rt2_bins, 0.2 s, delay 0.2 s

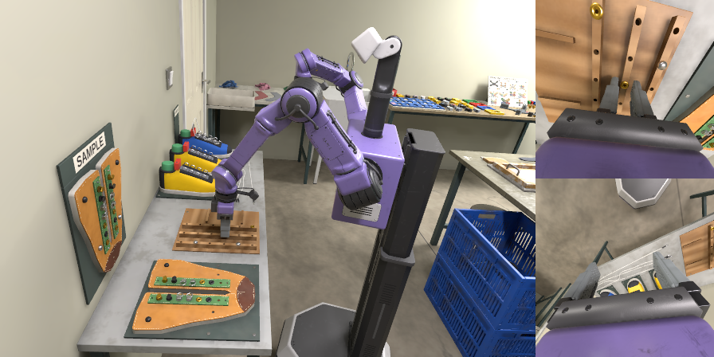R 326 -224 318, 0 0 -100, 0 100 0, 94. L 457 229 32, 0 0 -100, -28 96 0, 24. Base. Camera 140 1113 707, 19 -87 -45, -97 -25 8

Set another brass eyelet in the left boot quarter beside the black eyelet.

0 128 128 128 128 128 128 0 128 128 128 128 128 128 190 128 128 128
